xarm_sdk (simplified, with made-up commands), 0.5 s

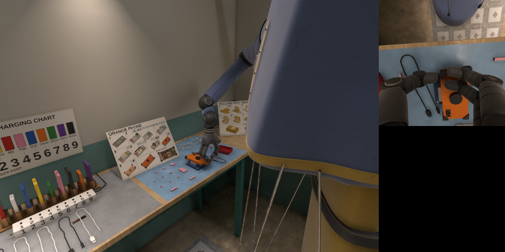R 404 -463 55, 0 0 -100, 59 81 0, 15, tips 0 -20 158, 15 20 161, -15 16 159. Base. Camera 155 648 676, 30 -89 -33, -95 -30 -5
arm.set_servo_cartesian([404.4, -463.4, 54.5, 179.8, -0.1, 143.8])
arm.set_gripper_position(85)
arm.move_thumb(0.0, -19.9, 158.3)
arm.move_index(15.2, 19.6, 160.8)
arm.move_middle(-15.2, 16.1, 159.2)
base.move(0.0, 0.0, 0.0)

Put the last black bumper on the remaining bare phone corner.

arm.set_servo_cartesian([400.9, -468.9, 56.5, 178.0, -0.4, 142.0])
arm.set_gripper_position(83)
arm.move_thumb(0.0, -19.3, 158.4)
arm.move_index(15.2, 18.7, 161.7)
arm.move_middle(-15.2, 16.2, 159.2)
